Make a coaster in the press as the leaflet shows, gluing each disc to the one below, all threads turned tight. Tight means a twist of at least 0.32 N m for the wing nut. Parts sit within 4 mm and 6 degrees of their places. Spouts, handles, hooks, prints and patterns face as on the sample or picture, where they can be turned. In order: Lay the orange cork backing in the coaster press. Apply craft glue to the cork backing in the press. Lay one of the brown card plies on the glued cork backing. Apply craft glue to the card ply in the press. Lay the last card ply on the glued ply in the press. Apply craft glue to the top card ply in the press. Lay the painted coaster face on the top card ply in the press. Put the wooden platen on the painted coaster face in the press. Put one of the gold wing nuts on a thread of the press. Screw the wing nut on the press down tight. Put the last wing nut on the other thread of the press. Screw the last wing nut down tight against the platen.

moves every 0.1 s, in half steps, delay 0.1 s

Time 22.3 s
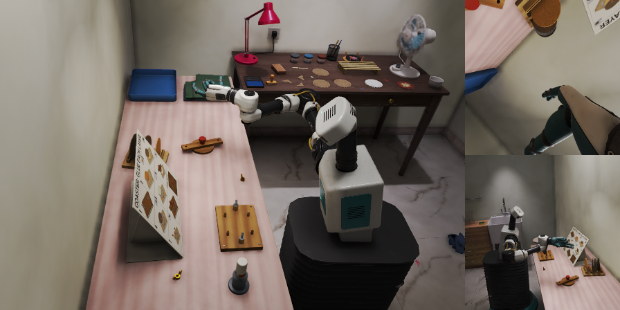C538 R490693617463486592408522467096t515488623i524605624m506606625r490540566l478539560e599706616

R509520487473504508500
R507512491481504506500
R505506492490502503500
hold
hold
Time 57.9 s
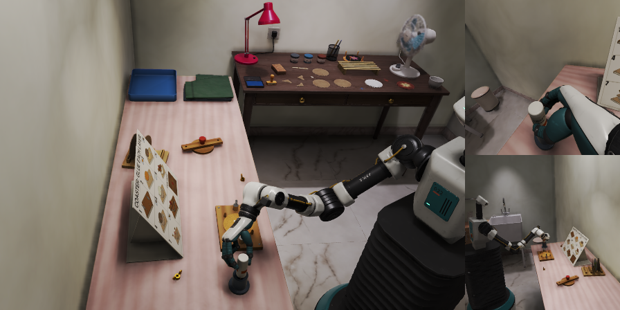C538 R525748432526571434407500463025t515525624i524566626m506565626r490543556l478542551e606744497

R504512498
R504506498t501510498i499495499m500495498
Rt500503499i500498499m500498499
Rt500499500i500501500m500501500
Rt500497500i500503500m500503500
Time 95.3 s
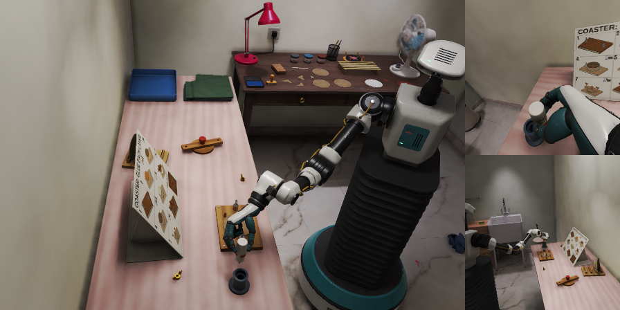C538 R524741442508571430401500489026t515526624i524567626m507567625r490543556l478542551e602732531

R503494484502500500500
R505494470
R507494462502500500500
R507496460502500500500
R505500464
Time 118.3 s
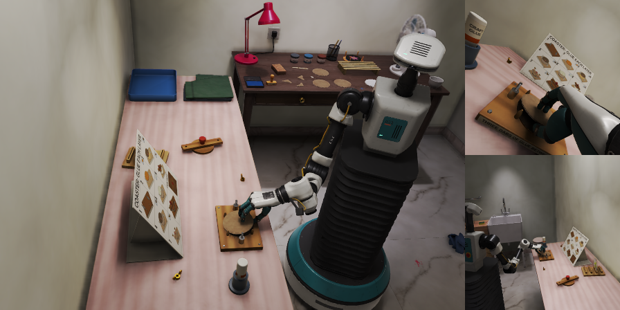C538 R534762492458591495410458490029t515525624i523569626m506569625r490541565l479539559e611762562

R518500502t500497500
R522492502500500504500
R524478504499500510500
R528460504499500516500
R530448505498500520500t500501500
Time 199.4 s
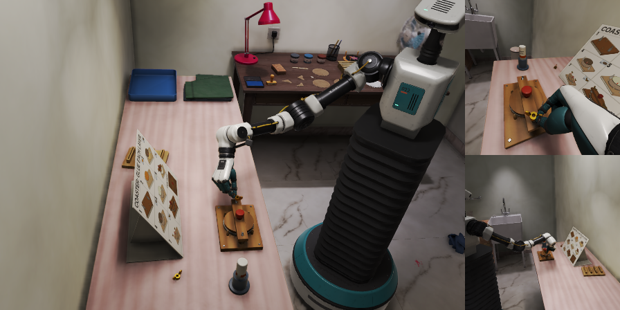C538 R520751513540589477448501415000t515542624i517554625m506545563r490543556l478542550e585701579

R504498500500498500500
R504502500
R504504500500498498500
R502506500
R502502500
R504502500
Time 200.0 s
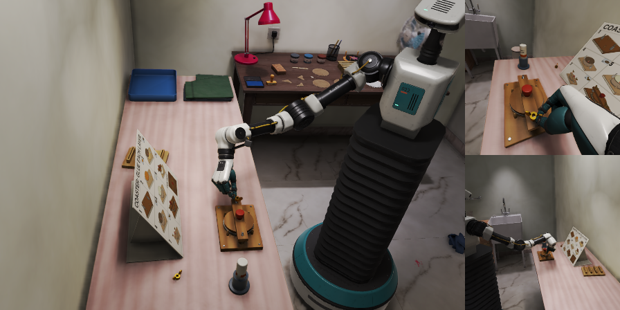C538 R520753513541588477449502414000t515542624i517554625m506545563r490543556l478542550e584700577

hold
R502498500
R502498498
R504498496
hold
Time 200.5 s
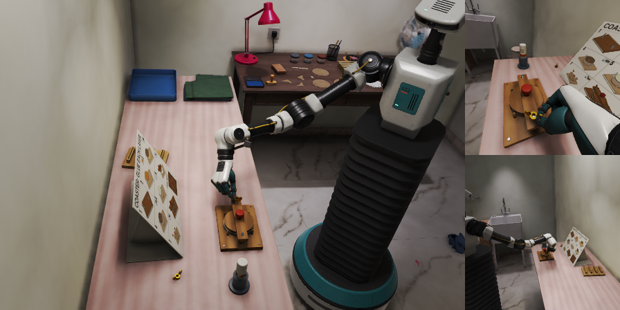C538 R519753513541588477449502414000t515542624i517554625m506545563r490543556l478542550e584699576

R508496499
R510496503
hold
R508496505
R506496504t506525488i505473486
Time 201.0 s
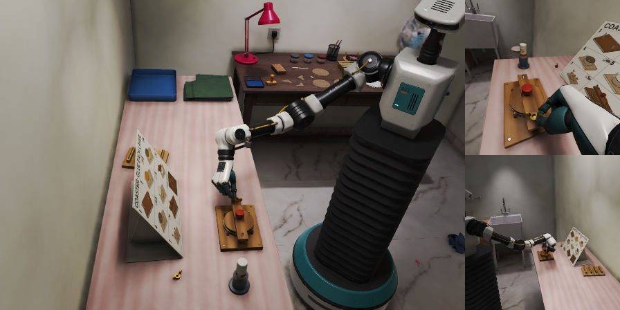C538 R520754513541588477448502414000t515542624i517554626m506545563r490543556l478542550e584700577

R503496506
R502496504
R502496502
R502496498
R504498498
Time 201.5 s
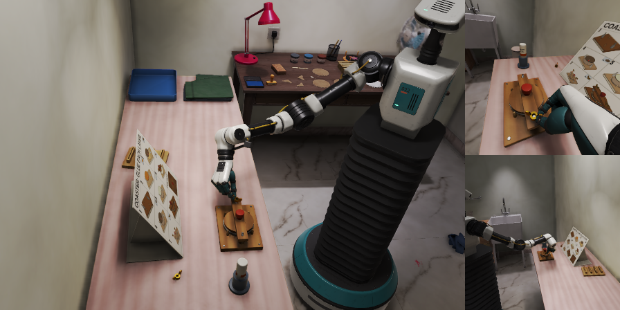C538 R519754513541588477449502414000t515542624i516554625m506545563r490543556l478542550e584700577

R506500499
R506500501
hold
hold
hold
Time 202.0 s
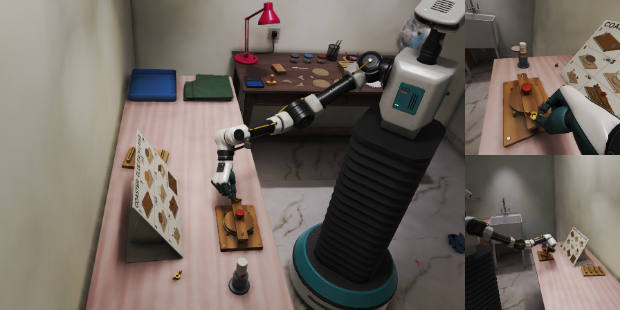C538 R519755513541588477448502414000t515542624i516554625m506545563r490543556l478542550e584699576

R506496501
hold
R508498501500510500500
R508500503500520500500
R509500507500530500500
R511500507500538500500
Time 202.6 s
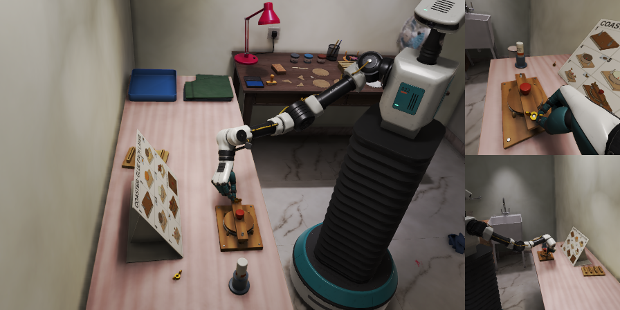C538 R519755513539589475443502418000t515542624i516554625m506545563r490543556l478542550e586703579

R513498509500542500500
R513498507498544500500
R513498507498544500500
R513498507500542498500
R514498505500536498500
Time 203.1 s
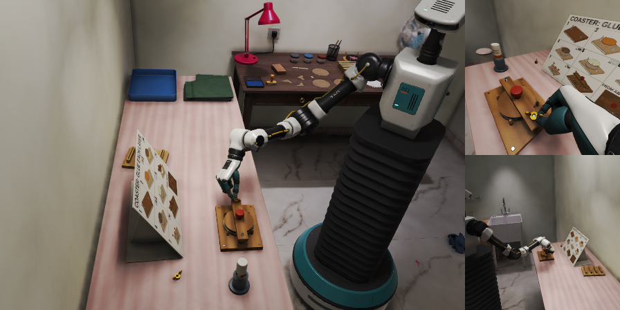C538 R520755514528588463419501441000t515542624i516554625m506545563r490543556l478542550e595715590

R512498505500530500500t505519492i504479490
R508498503500518500500t501507498i501493498
Rt500499500i500501500
Rt500497500i500503500
Rt500495500i500504500
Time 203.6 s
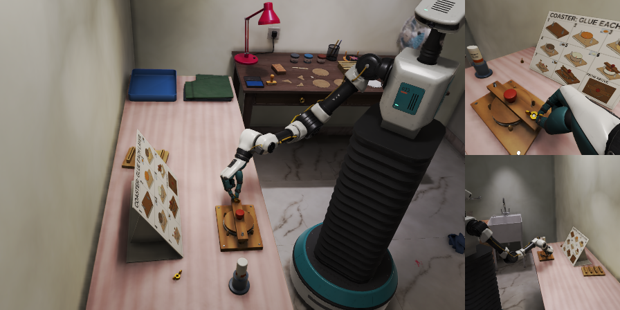C538 R521755515520588458409501459000t515541624i516556626m506545563r490543556l478542550e600720592

Rt500487500i499511499m500498503r500498504l500498504
Ri499511499m500499507r500499504l500499503
Rt500492500i499507499m500499505r500498507l501498506
Ri499501500m500500503l500499502
Rm500500502r500500504l501498503
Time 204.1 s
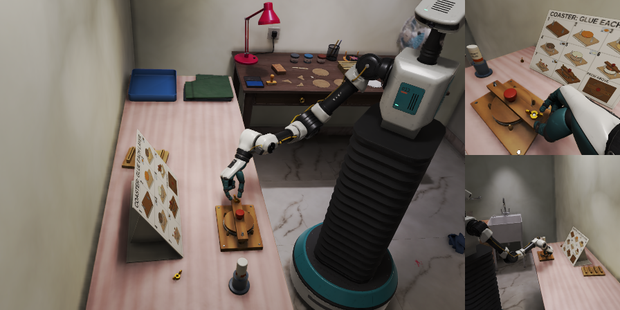C538 R521755515521588458409502459011t515529624i515567625m506543568r490541560l478540554e600720592

Rr500500502l501499503
Rm500500502r500500502
Ri500499500m500500502
Rm500500502r500500502l500500501
Rm500500502r500499501l500500501
Rm500500502
R504494500m500500502
R504488500
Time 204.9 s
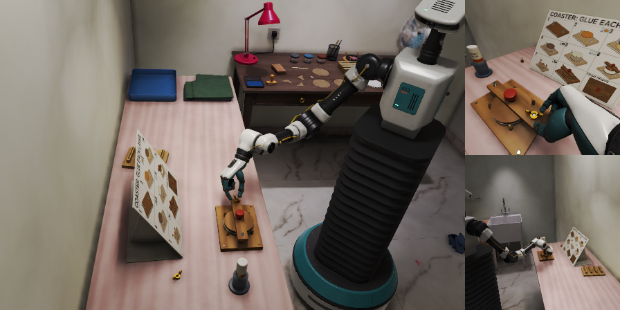C538 R521755515520588458409502459011t515528624i515566625m507543572r490540566l479539559e600720592

R502476502t500493500i500506500m499501502
R502460504500498502500
R499444516504494504500
R495434532507488509500
R490430551511482511500
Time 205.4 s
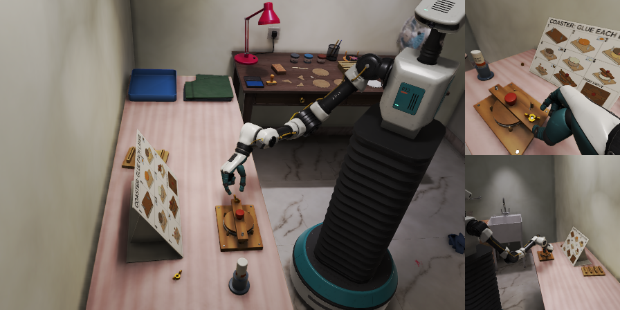C538 R521748517520589460410501457021t515522624i515572625m506544575r490540566l479539559e598719594

R488432565515476513500
R488436573517474515500
R492444572517474515500
R495454560515478511500
R496468542511484507500
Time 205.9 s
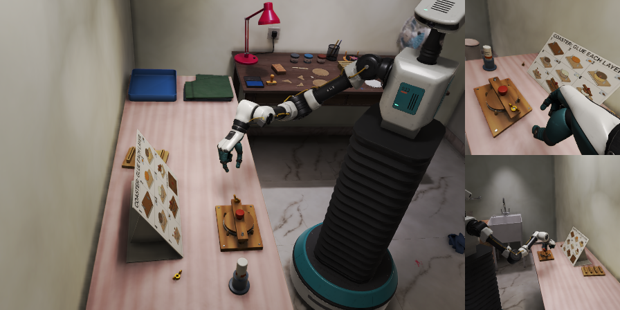C538 R517733533515596475420496440021t515521624i515572625m506544575r490540566l479539559e590710610

R498480522508492505500
R501490508504496502500
hold
hold
hold
hold
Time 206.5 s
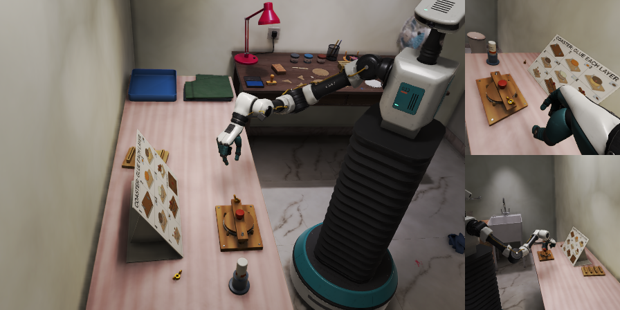C538 R517730538514597480424497435021t515521624i515572625m506544575r490540566l479539559e587705615

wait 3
B501501499
B503504497
R500498498 B507508493
R502496496 B511513490
B516518486
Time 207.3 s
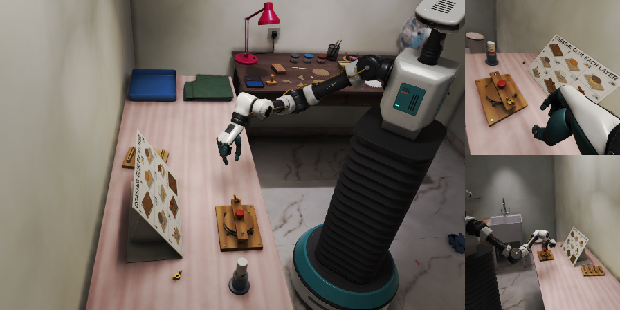C538 R517730538513597480423497436021t515521624i515572625m506544575r490540566l479539559e588705614

B520522483
B523525479
B526529476
B530533473
B533537470
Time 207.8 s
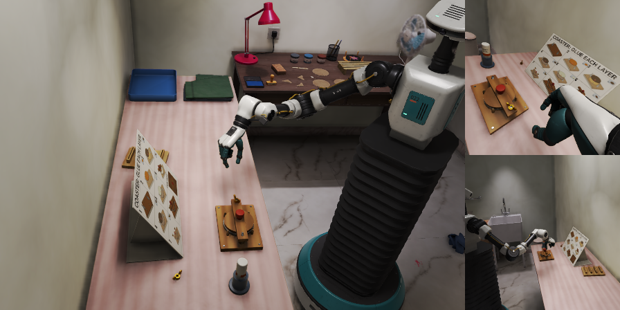C538 R518730533512597479419497442021t515521624i515572625m506544575r490540566l479539559e594705604

B536540468
B538543465
B542545463
B544548460
B546550459
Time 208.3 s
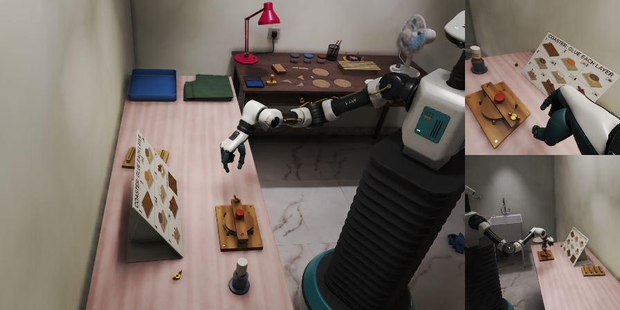C538 R519730525509597477412497453021t515521624i515572625m506544575r490540566l479539559e603705587

B548551457
B550553456
B550554455
B551555455
B551555454
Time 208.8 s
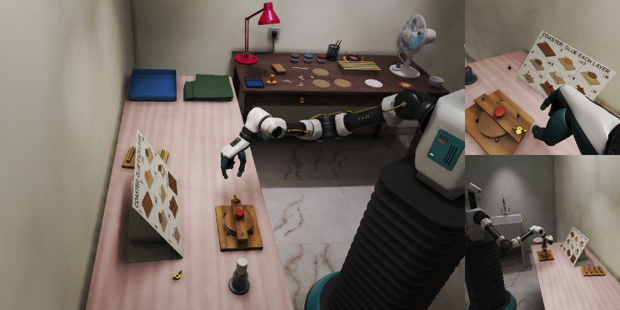C538 R518730515505597476405497468021t515521624i515572625m506544575r490540566l479539559e611705563

R500498498 B552555454
B551555454
B550554455
B549554456
B548552458
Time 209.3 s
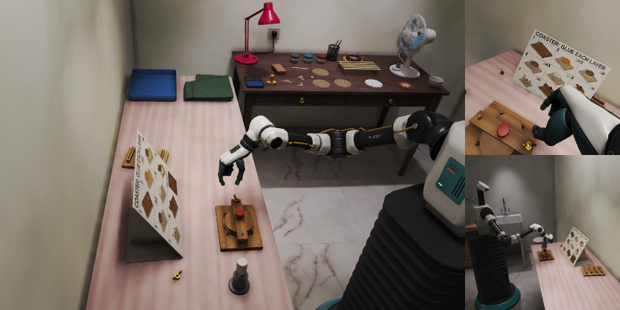C538 R515730505501597476401497484021t515521624i515572625m506544575r490540566l479539559e615705536

B547551458
B544547460
B543546462
B540543465
B538541466
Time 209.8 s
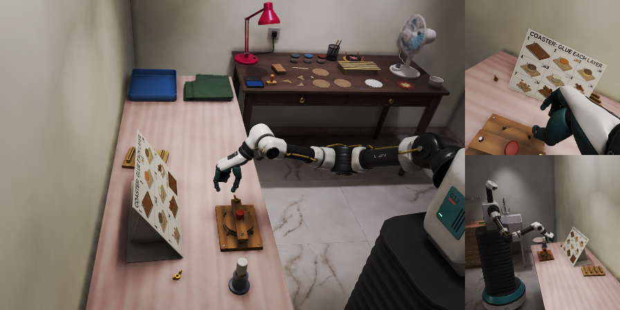C538 R512730496498597476400497499021t515521624i515572625m506544575r490540566l479539559e615705512

B534538469
B531535471
B527531475
B525527478
B521523481
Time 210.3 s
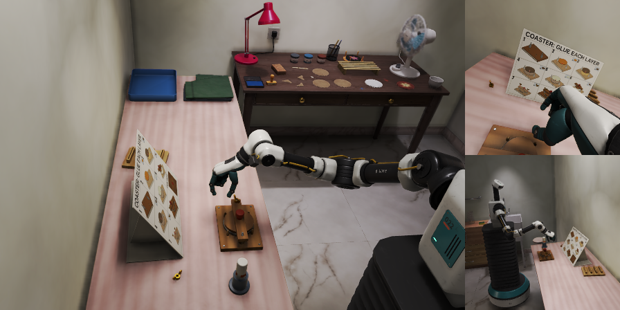C538 R508730490495597476401497510021t515521624i515572625m506544575r490540566l479539559e613705495

B517519484
B513515488
B509511492
B505506495
hold
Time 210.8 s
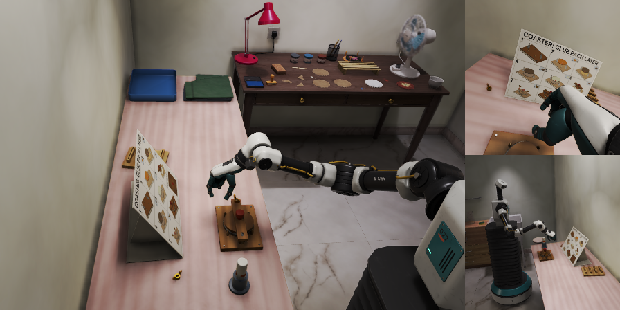C538 R507730488494597477401497515021t515521624i515572625m506544575r490540566l479539559e611705486

hold
hold
hold
hold
R508500505502500500500
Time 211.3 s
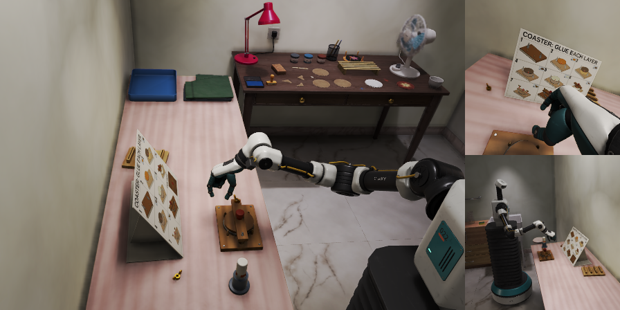C538 R507730489494597477401497515021t515521624i515572625m506544575r490540566l479539559e611705486

R517506515506498499500
R531518537512498497500
R544528552516498495500
R555538563520496496500
R557542565522496496500
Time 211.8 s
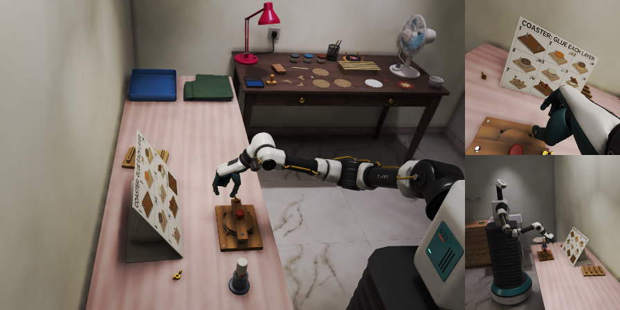C538 R513735497496599485401498513021t515521624i515572625m506544575r490540566l479539559e616703490

R555546559520496496500
R548548552516496495500
R535538535512496495500
R522524522
R511510509504500498500
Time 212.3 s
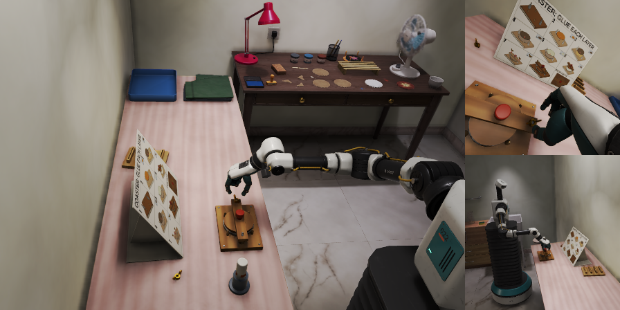C538 R524746510500600499400500509021t515521624i515572625m506544575r490540566l479539559e628697497

hold
hold
hold
R504506494
R507516493
R509524493
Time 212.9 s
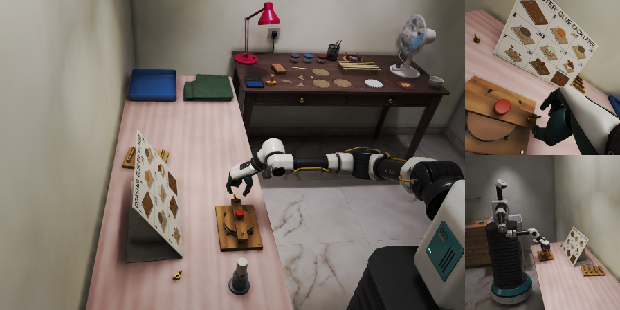C538 R525748511500600500400500509021t515521624i515572625m506544575r490540566l479539559e629697498

R506524495
R504522496
R502516498
R503506510
R508502521
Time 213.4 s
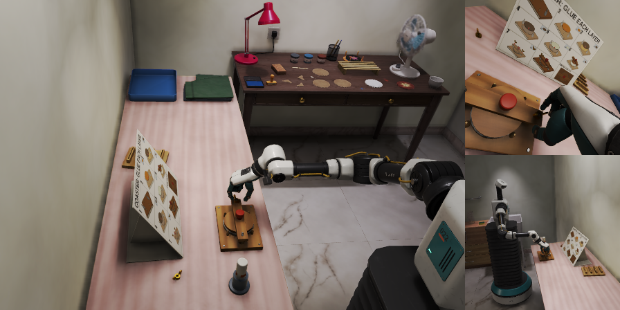C538 R526754511500600500400500509021t515521624i515572625m506544575r490540566l479539559e629700495

R518498524
R529498517
R538496507
R537496495
R532496483
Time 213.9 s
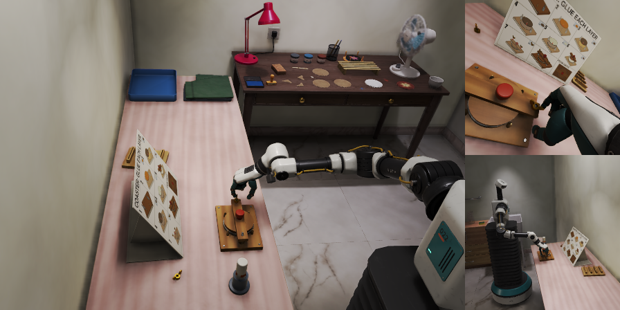C538 R530754515500600500400500509022t515521624i515574626m506544575r490540566l479539559e633694500

R524496472i500496500
R515496463
R505496460i500494499
R491496463i501494499
R480496470i501494499
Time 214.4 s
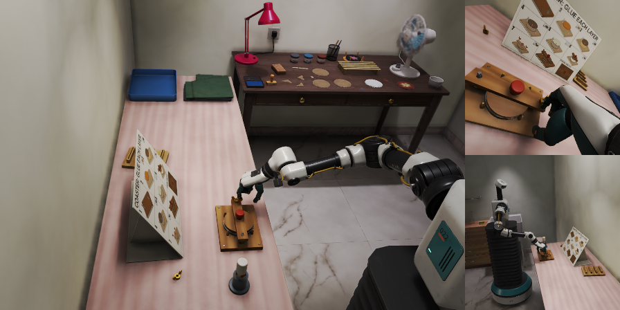C538 R535754509500600500400500510023t515521624i514575626m506544575r490540566l479539559e638687503

R472496479i501497500
R467498491
R463500505
R467500515i500504501
R476500524i500506501
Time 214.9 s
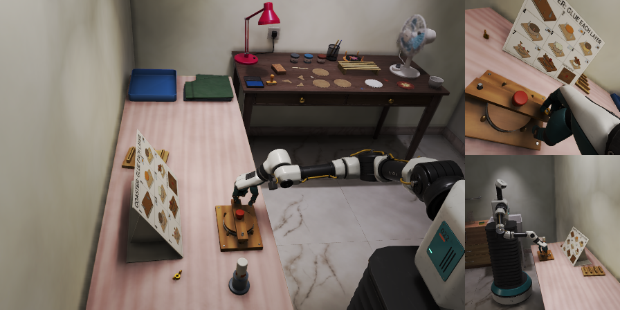C538 R529754506500600500400500510018t515521624i516566624m506543574r490540566l479539559e633699497

R485498531i499507501
R501498534i499507501
R513496531
R528496524i499505500
R535496513i499502500
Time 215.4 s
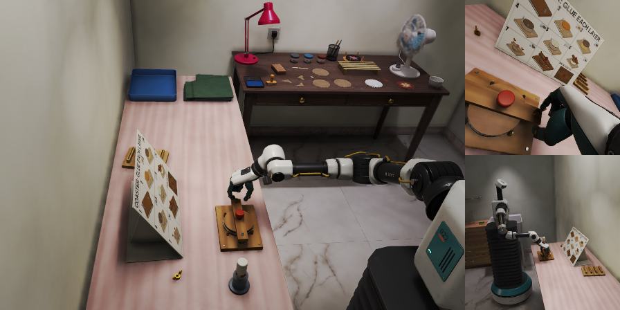C538 R526755513500600500400500509022t515521624i516574626m506544575r490540566l479539559e630699496

R536496499
R533496487i499497500
R526498474i499495499
R519498466i500493499
R509496463i500492499
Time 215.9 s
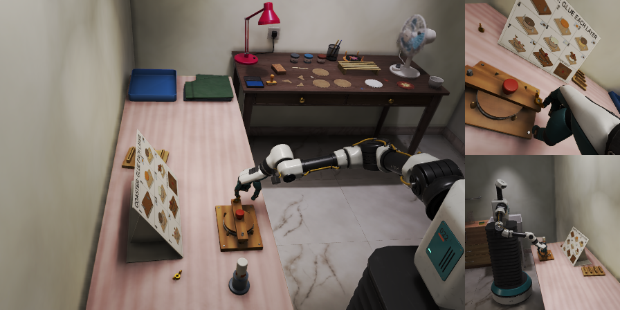C538 R534755513500600500400500509025t515521624i514578626m506544575r490540566l479539559e637689503

R499496462i501492499
R485496467i501493499
R474496472i502493499
R467496485i501497500
R464498499i501500501
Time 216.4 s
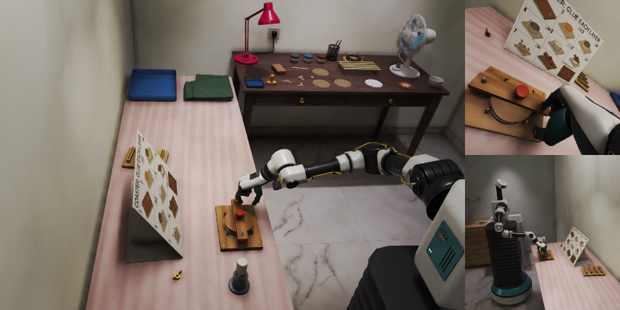C538 R533755506500600500400500510020t515521624i515568624m506543574r490540566l479539559e637694500

R465500511i500503501
R470500522i500505501
R481500529i499507501
R493498534i499507501
R509498531i499507501
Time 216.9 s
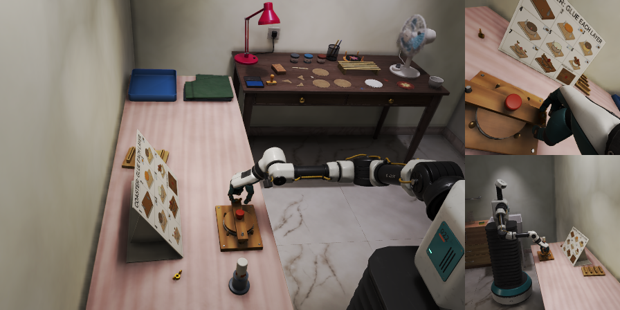C538 R526755509500600500400500509019t515521624i516568625m506544575r490540566l479539559e629702494

R518496528i499506501
R519496518i499503500
Ri499501500
Ri499498500
Ri499497500
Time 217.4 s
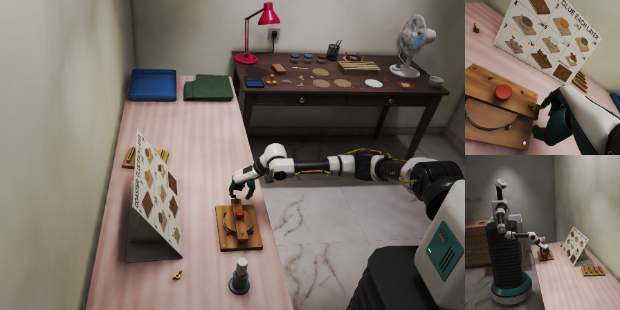C538 R528755515500600500400500509024t515521624i515577626m506544575r490540566l479539559e631697497

Ri499496499
R510496499i499495499
R522496500i500494499
R532496497
R533496485i501494499
